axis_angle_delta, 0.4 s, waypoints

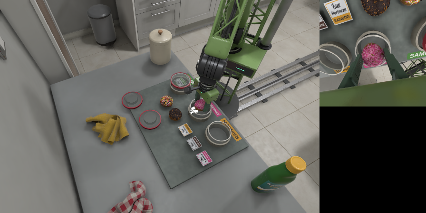R 652 82 77, 0 0 -100, -49 -87 0, 56. Camera 1205 220 834, -48 -32 -82, -55 84 0

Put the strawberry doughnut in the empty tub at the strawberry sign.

position: 0.0 -0.1 -2.5; rotation: 0.04 -0.99 -0.16 0.1; gripper: 5.5
